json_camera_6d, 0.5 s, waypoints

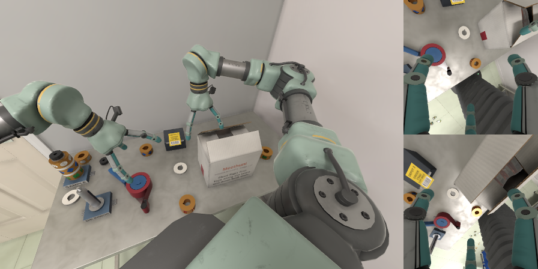R -4 -36 614, 3 77 64, 44 57 -70, 142, tips 0 -82 147, 71 41 147, -71 41 146. L -209 63 491, 37 54 76, 82 -58 1, 142, tips 0 82 147, 71 -41 147, -71 -41 147. Base. Head -41 43. Camera 1483, 0 -72 -69
{"right": {"position": [-0.004, -0.036, 0.614], "rotation": [0.900, -0.302, 0.315, 0.435, 0.568, -0.698], "gripper": 0.142, "thumb": [0.000, -0.082, 0.147], "index": [0.071, 0.041, 0.147], "middle": [-0.071, 0.041, 0.146]}, "left": {"position": [-0.209, 0.063, 0.491], "rotation": [-0.441, -0.616, 0.652, 0.816, -0.578, 0.006], "gripper": 0.142, "thumb": [0.000, 0.082, 0.147], "index": [0.071, -0.041, 0.147], "middle": [-0.071, -0.041, 0.147]}, "base": [0.000, 0.000, 0.000], "head": [-0.723, 0.754]}

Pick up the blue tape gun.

{"right": {"position": [-0.002, -0.036, 0.612], "rotation": [0.900, -0.302, 0.315, 0.436, 0.570, -0.697], "gripper": 0.142, "thumb": [0.000, -0.082, 0.147], "index": [0.071, 0.041, 0.147], "middle": [-0.071, 0.041, 0.147]}, "left": {"position": [-0.207, 0.064, 0.489], "rotation": [-0.439, -0.619, 0.651, 0.818, -0.576, 0.005], "gripper": 0.142, "thumb": [0.000, 0.082, 0.147], "index": [0.071, -0.041, 0.147], "middle": [-0.071, -0.041, 0.147]}, "base": [0.040, 0.088, 0.255], "head": [-0.723, 0.754]}
